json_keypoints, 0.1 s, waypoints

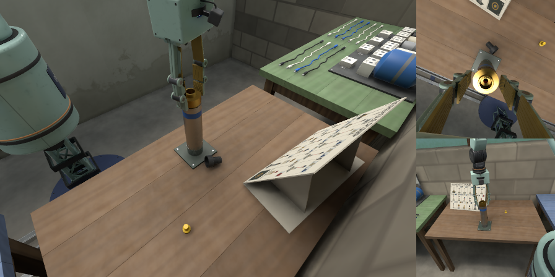R 406 -511 263, 1 0 -100, -96 -29 -1, 71. Camera 136 -888 584, 44 50 -74, 75 -67 0
{"arm": {"points": [405.5, -510.3, 382.6, 449.8, -497.5, 262.8, 362.6, -523.6, 262.4]}}

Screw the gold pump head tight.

{"arm": {"points": [405.6, -510.2, 382.6, 437.8, -477.9, 262.6, 374.2, -543.1, 262.6]}}
